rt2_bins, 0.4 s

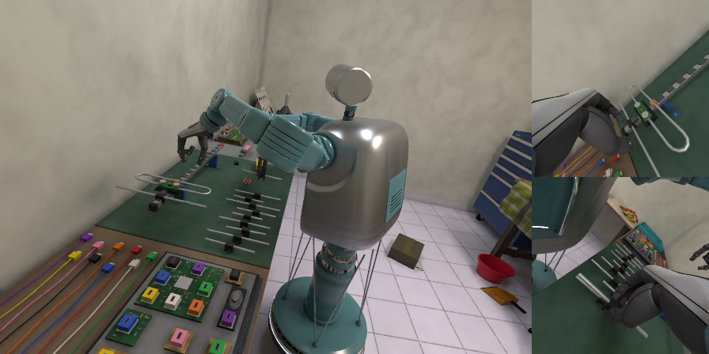R 371 129 886, 0 1 -100, -50 86 1, 12, tips 15 33 124, 24 61 125, 6 60 124. L 385 471 1016, 0 0 -100, -86 -50 0, 21, tips 15 -22 124, 15 -72 125, 7 -43 74. Base. Camera -285 946 1376, 55 -71 -44, -74 -66 14

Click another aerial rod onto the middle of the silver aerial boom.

0 128 128 128 128 128 128 255 128 128 128 128 128 128 128 128 128 128 128 128 128 128 128 200 128 128 128 128 128 128 128 128 128 128 122 140
